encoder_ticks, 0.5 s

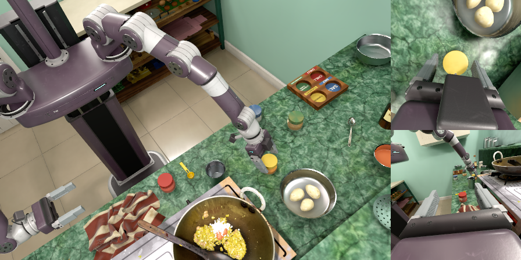R joints 33 63 53 43 -120 -100 -162, 404 -184 237, 4 100 -1, 100 -4 0, 86. L joints 25 87 13 42 1 13 0, 606 438 59, 39 18 -90, 42 -91 1, 82. Torso joints 905. Base. Camera 1008 33 1050, -56 22 -80, 55 82 -16
2425,2763,2652,2539,688,908,206,86,2329,3038,2198,2525,2056,2190,2046,82,905,0,0,2048

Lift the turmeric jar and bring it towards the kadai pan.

2426,2763,2651,2539,687,908,205,86,2329,3001,2210,2552,2055,2189,2047,47,906,0,0,2048
